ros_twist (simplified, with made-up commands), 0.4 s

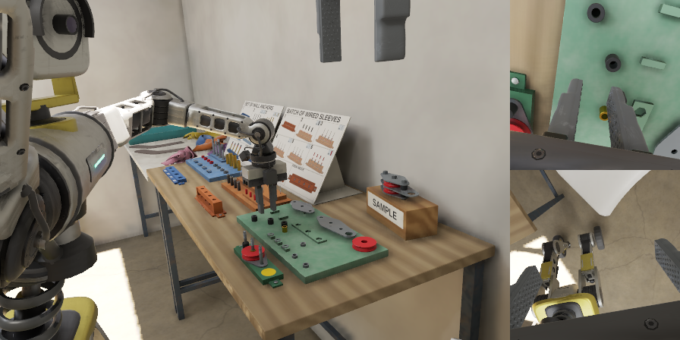R 398 -243 1309, 0 0 -100, 0 -100 0, 110. L 426 400 918, -1 0 -100, 97 23 -1, 26. Base. Camera 244 -584 1308, 15 95 -27, 98 -18 -9

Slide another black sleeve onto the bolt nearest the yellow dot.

right_twist: {linear: {x: 0.000, y: 0.000, z: 0.000}, angular: {x: 0.00, y: 0.00, z: 0.00}}
right_gripper: {position: 0.110}
left_twist: {linear: {x: 0.024, y: 0.042, z: -0.036}, angular: {x: 0.00, y: 0.00, z: 0.00}}
left_gripper: {position: 0.025}
cmd_vel: {linear: {x: 0.000, y: 0.000}, angular: {z: 0.000}}
